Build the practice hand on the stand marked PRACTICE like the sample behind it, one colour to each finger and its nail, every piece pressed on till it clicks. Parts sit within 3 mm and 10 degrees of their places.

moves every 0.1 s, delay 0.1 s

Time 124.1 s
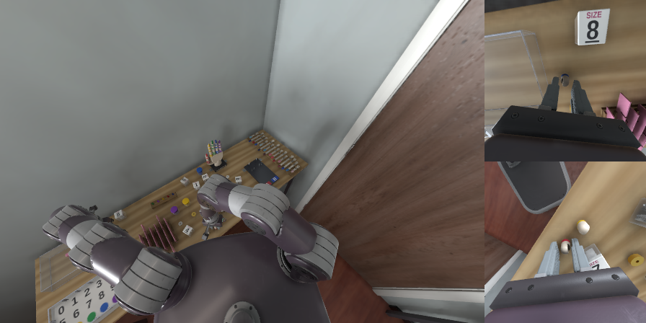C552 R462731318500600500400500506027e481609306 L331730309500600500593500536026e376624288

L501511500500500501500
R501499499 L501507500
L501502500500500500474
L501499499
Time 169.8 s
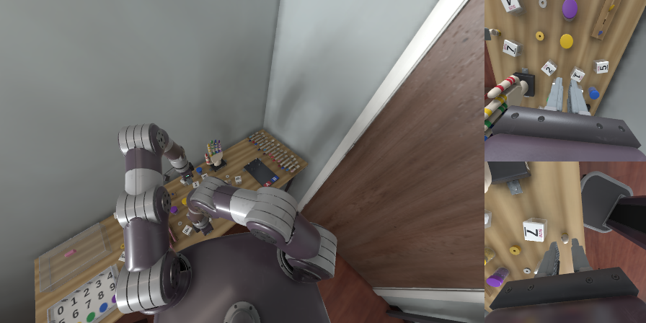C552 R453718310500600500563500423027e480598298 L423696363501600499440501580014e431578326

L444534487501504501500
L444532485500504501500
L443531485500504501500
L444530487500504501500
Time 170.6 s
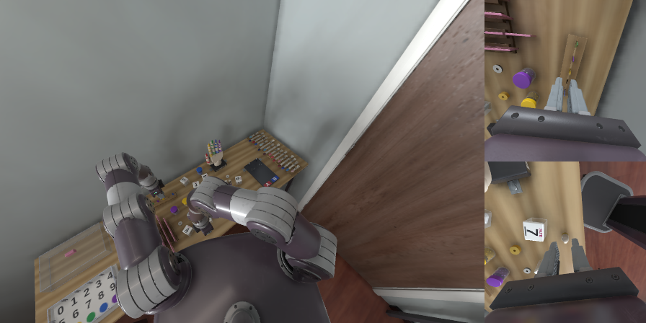C552 R453718310500600500563500423027e481598298 L383719356501600500447501585014e406602323

hold
L501499500
hold
hold
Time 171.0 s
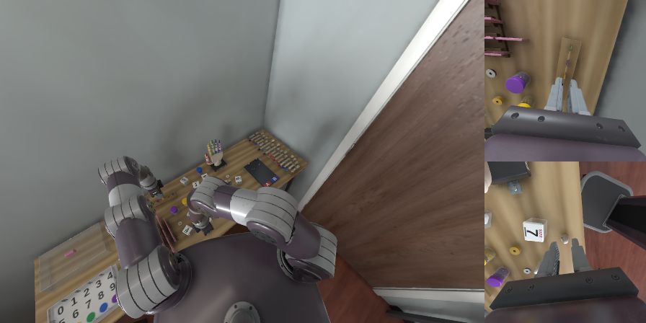C552 R453718310500600500563500423027e480598298 L381720357500600500448500585014e404605322

hold
L502499500
hold
hold
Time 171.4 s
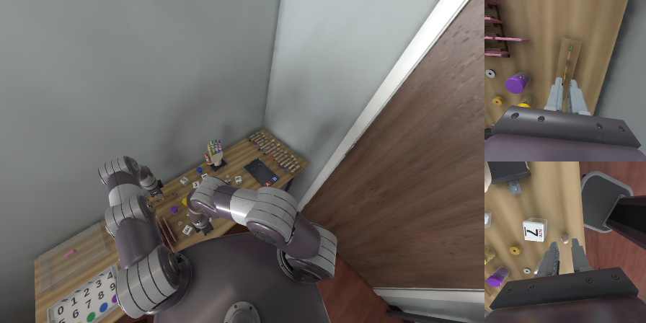C552 R453718310500600500563500423027e480598298 L381720357500600500448500585014e405606322

hold
R499502499500498500500 L501505499
R498506498500497500500 L501511499
R498509498500497500500 L501514499
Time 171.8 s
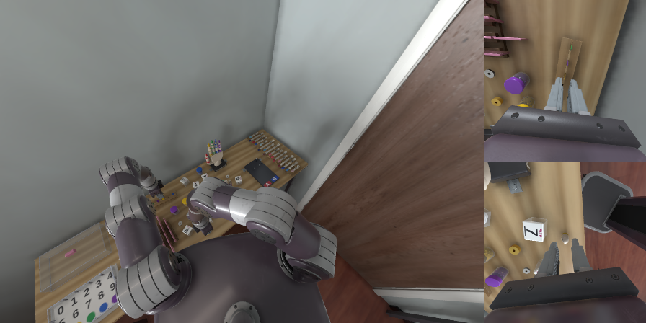C552 R452719310500600500565500424027e480599298 L381723357500600500448500585014e404608323

R498510498500497500500 L501513499
R499511499 L501509499
R501512499 L501504499501500500485
R501513499
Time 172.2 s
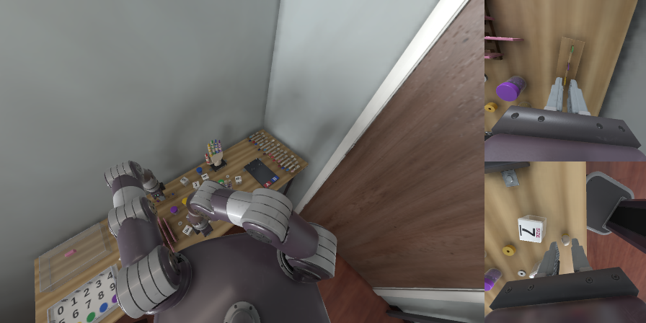C552 R452723310500600500567500426027e479603298 L381727357500600500448500585014e405612323

R501514499
R501513499
R501511499 L501499500
R501506499
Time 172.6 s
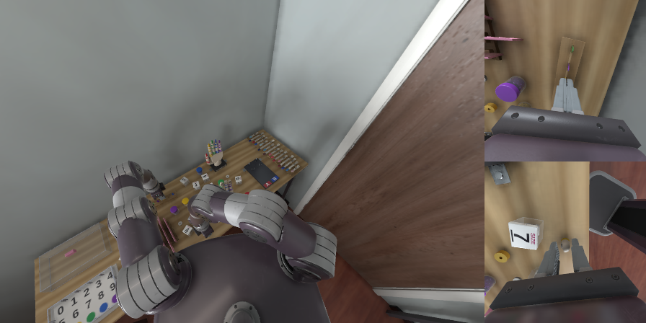C552 R452730310500600500567500426027e478609298 L381727357500600500448500585001e404612322

R501503500
hold
hold
R501499499500500500474
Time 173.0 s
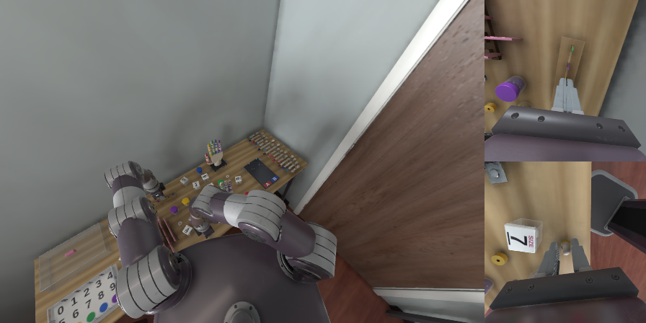C552 R452731310500600500567500426027e478610298 L381727357500600500448500585001e404612323

hold
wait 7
R502499500
hold
hold
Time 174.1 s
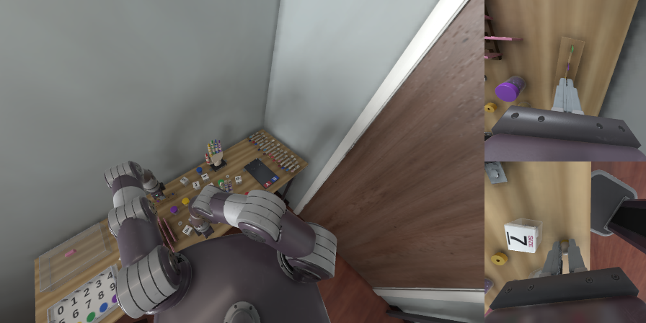C552 R452731310500600500567500426017e478610298 L381727357500600500448500585001e404612323

hold
R500489499
R501476499
R502459500
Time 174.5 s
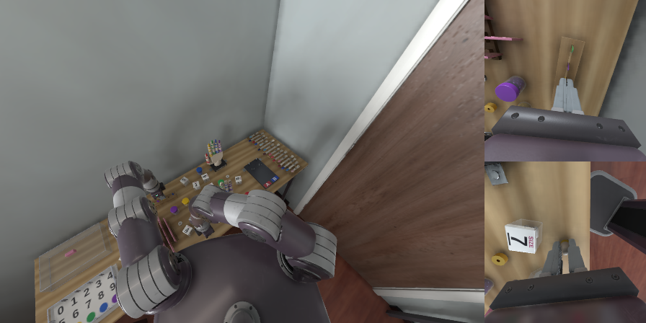C552 R452729310500600500567500426017e478609298 L381727357500600500448500585001e404612322

R504448501500501500500
R506445504500511500500
R510451506500523499500
R513460508499536499500
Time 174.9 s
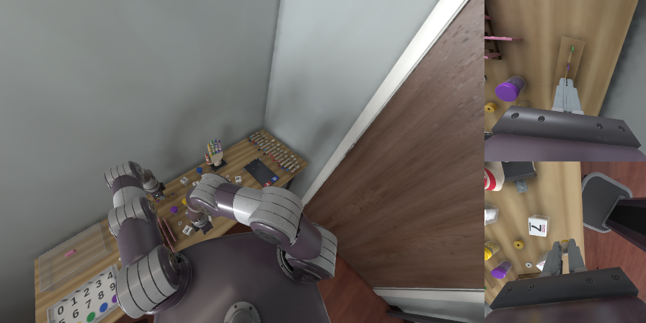C552 R453707311499600500559501419017e484586297 L381727357500600500448500585001e404612323

R514468509499545499500
R514474511500550499500
R515477514500551499500
R514480516500551499500
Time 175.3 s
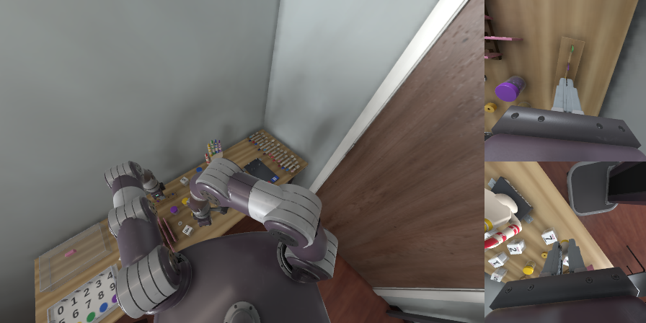C552 R459695315500600500499500400017e490576299 L381727357500600500448500585001e404612323

R513482518500550500500
R510483519500550500500
R508483521501550500500
R505484521501550499500
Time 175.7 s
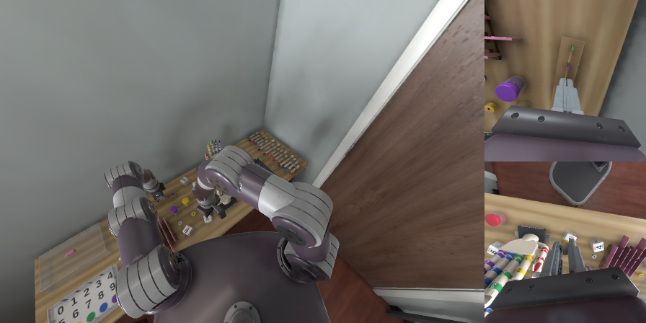C552 R463688322499600500440499420017e494572302 L381727357500600500448500585001e404612322

R503484521500550499500
R501483521500550500500
R500482522500550500500
R500481522501550500500
